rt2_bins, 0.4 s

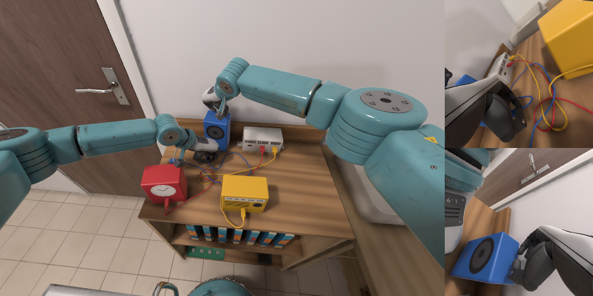R 658 71 157, 31 -21 -93, 55 83 -1, 5, tips 17 33 106, 18 61 108, 6 44 74. L 525 94 31, 1 0 -100, -52 85 0, 0, tips 16 -39 105, 19 -53 108, 6 -45 63. Base. Head 6 49. Camera 152 8 543, 66 7 -75, 10 -100 0

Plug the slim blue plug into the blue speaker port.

0 128 128 128 128 128 128 243 128 128 128 128 128 128 128 128 128 135 127 125 128 129 71 255 128 128 128 128 128 128 128 128 128 128 128 128 128 128
